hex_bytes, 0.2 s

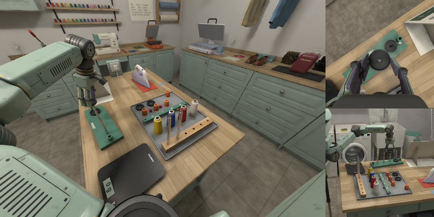R -368 319 451, -28 96 1, 2 0 100, 56. Base. Head -24 40. Camera 1357, 0 64 77, 100 0 0

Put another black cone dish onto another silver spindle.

7B67FF90A8008008009BF800800800800800
